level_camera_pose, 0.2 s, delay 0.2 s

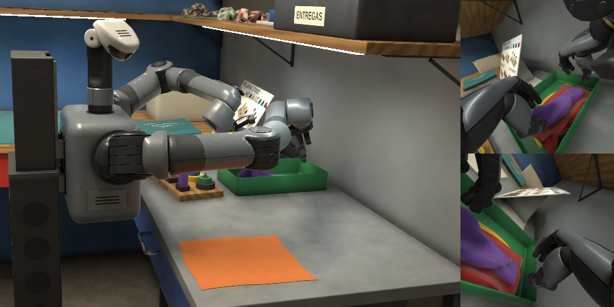R 245 437 1792, 31 92 24, -11 -21 97, 34, tips 16 21 124, 26 72 125, 6 72 125, -13 40 67. L 86 446 1743, 41 90 12, -12 18 -98, 34, tips 17 -22 123, 26 -72 124, 6 -72 124, -13 -40 67. Base. Camera 549, 1 24 97, 100 -5 0
R561609698531592524489479597034t500500500i500500500m500500500r500500500 L522612686541590512488518402034t500500500i500500500m500500500r500500500 B500500500

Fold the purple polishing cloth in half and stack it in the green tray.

R561604697531592524489479597034t500499500i500500499r500501500 L521606684541590512488518402034
